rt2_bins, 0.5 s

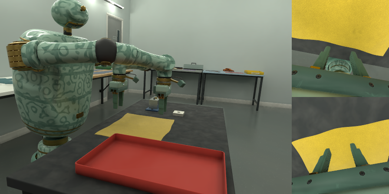R 564 52 95, 1 -2 -100, 0 -100 2, 49. L 336 61 93, -1 0 -100, -1 -100 0, 50. Base. Camera 769 -871 347, -29 94 -20, 95 31 4

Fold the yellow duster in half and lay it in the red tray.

0 133 131 76 128 129 132 142 137 126 77 127 127 132 140 128 128 128
